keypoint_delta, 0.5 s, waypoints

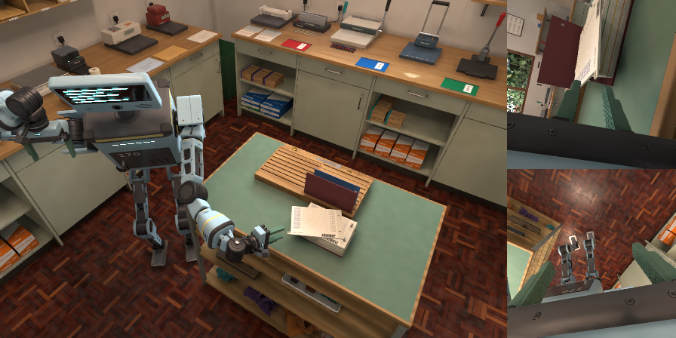R -672 732 839, 0 100 0, -99 0 -15, 110. L 103 1094 782, 83 21 52, -11 97 -22, 31. Base. Camera 1166, 0 69 72, 100 0 0

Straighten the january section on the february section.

R500500500 L508525507508462511497459497
